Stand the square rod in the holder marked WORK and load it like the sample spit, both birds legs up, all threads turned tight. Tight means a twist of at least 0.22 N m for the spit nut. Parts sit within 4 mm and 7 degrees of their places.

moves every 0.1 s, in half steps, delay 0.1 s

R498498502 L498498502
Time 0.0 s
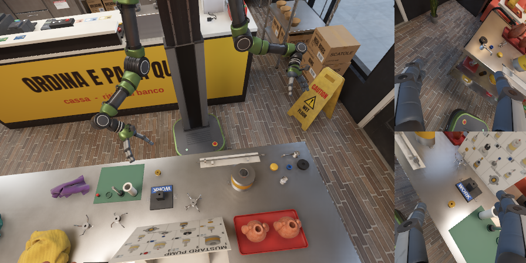C555 R412710363553563443456464418126t500425646i512574647m488574647e410652457 L629710449520566428418471450126t500575645i512426647m488426647e550652498

R500484498498508498500
R504460490498522494500
R504426484496538490500
R504394480498550486500 L500500502
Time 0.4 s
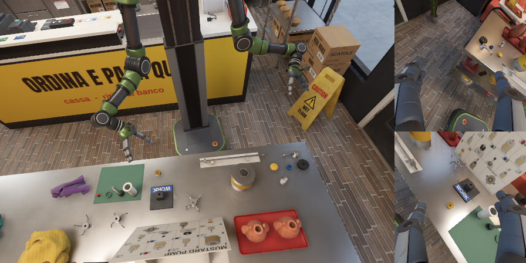C555 R413704361548561437446464424126t500425646i512574647m488574647e411653461 L629710449520566428418471450126t500575645i512426647m488426647e550652498

R502372480500554484500
R500360480502554482500
R498356482504552480500
R494354484506550480500
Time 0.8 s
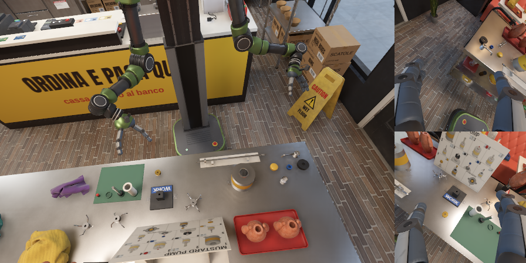C555 R412681357531558425422471445126t500425646i512574647m488574647e414654468 L629710449520566428418471450126t500575645i512426647m488426647e550652498

R492354484506548480500
R490354484506548480500
R490354484504548478500
R492354486504550478500
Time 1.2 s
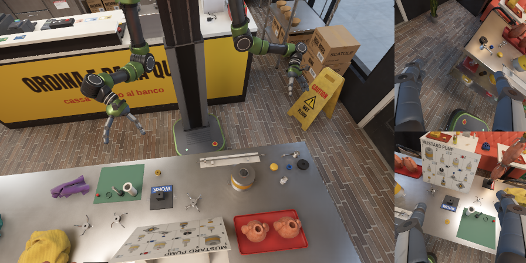C555 R410653353513559420405485473126t500425646i512574647m488574647e414654466 L629710449520566428418471450126t500575645i512426647m488426647e550652498

R492356486504548478500
R492358484504548480500
R494376486504542480500
R494398490504536484500
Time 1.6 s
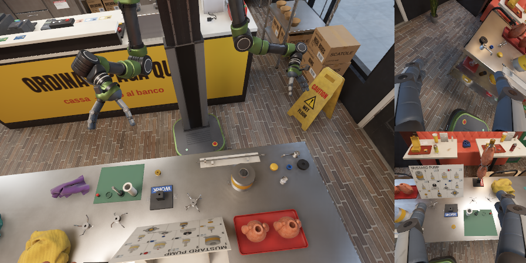C555 R409631351500560420400495497126t500425646i512574647m488574647e412652457 L629710449520566428418471450126t500575645i512426647m488426647e550652498

R496432496502524490500
hold
R498486502500504498500
hold
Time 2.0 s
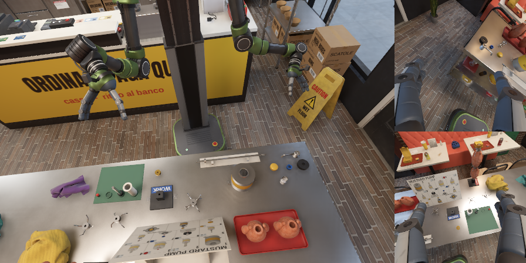C555 R409623350494562421400500507126t500425646i512574647m488574647e411651452 L629710449520566428418471450126t500575645i512426647m488426647e550652498

hold
hold
B500497501
B500490503
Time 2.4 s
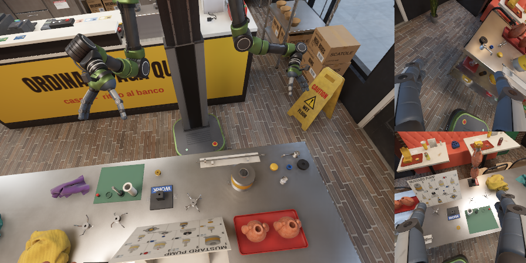C555 R409623350494562421400500507126t500425646i512574647m488574647e411651452 L629710450520566428418471450126t500575645i512426647m488426647e549652498

B500481506
B499471508
B499462511
B499453513
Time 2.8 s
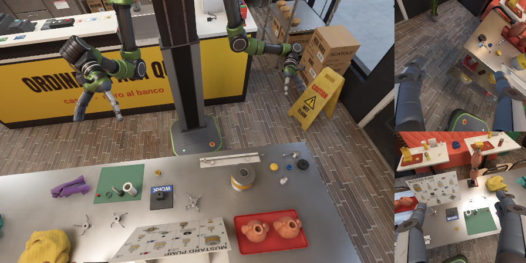C555 R402623347496562421400500505126t500425646i512574647m488574647e401651449 L620710451522566428420471448126t500575645i512426647m488426647e538652498

B500447516
B500441517
B500437519
B499434519
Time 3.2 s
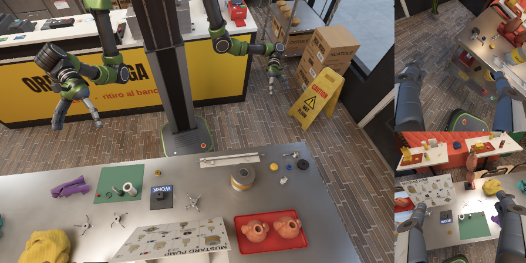C555 R385623339500562421400500500126t500425646i512574647m488574647e379651440 L597710454526566430422471444126t500575645i512426647m488426647e514652497

B499433520
B499432520
B500433520
B500436519
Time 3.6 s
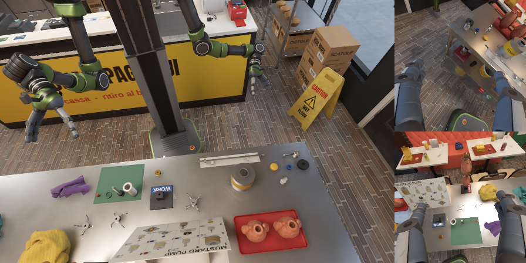C555 R366623329505562421400500494126t500425646i512574647m488574647e355651430 L571710457530566431426471440126t500575645i512426647m488426647e486652495

B499440517
B499445516
B500452514
B500460512
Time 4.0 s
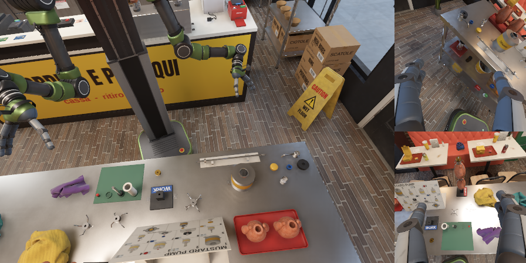C555 R351623319509562422401500489126t500425646i512574647m488574647e336651420 L550709457533566433429471436126t500575645i512426647m488426647e463652491

B499468509
B499477507
B500487504
hold
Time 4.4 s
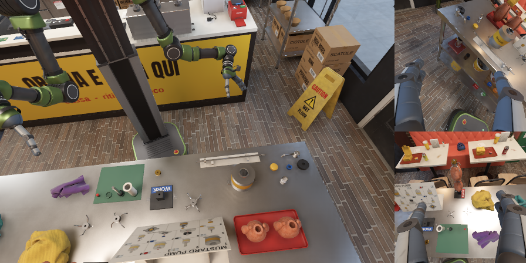C555 R344623315511562422401500487126t500425646i512574647m488574647e327651415 L540709457535566434430471434126t500575645i512426647m488426647e453652489

hold
hold
hold
hold
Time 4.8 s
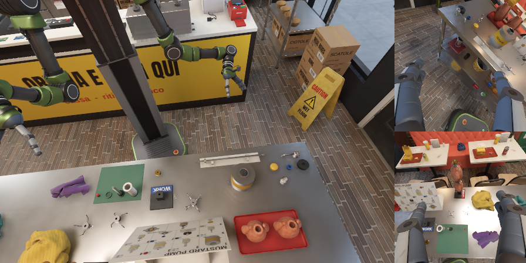C555 R346623315510562422401500487126t500425646i512574647m488574647e327651415 L542710457535566434430471435126t500575645i512426647m488426647e453652489

hold
hold
hold
hold
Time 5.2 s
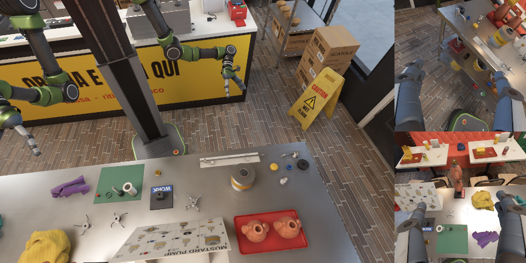C555 R345623315510562422401500487126t500425646i512574647m488574647e327651415 L541710457535566434430471435126t500575645i512426647m488426647e453652489

hold
L500500502
R498506502e500506500 L498504502e500506500
R496514502e500516500 L498514502e500516500
